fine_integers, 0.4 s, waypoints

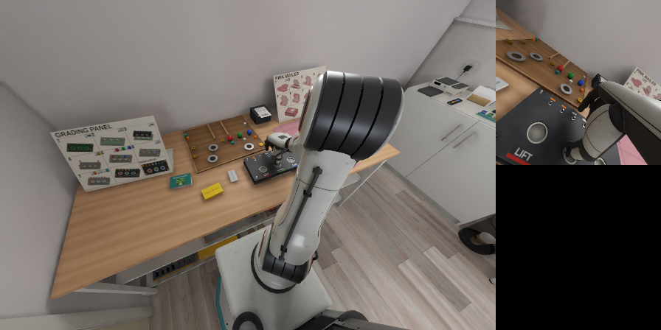R 514 -231 62, 16 1 -99, 99 -2 16, 53, tips 20 16 177, 21 119 178, 9 62 105, -14 57 93, -30 56 85. Base. Camera 11 125 732, 58 -25 -78, -40 -92 0
51444,-23081,6200,21658,21232,1807,5270,1963,1643,17685,2091,11880,17810,871,6207,10503,-1385,5737,9346,-3040,5554,8456,0,0,0

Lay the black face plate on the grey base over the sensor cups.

50354,-24201,6163,21692,21238,1815,5696,2264,1160,17678,2085,11899,17812,872,6211,10442,-1392,5736,9362,-2950,5526,8441,-1,4,1
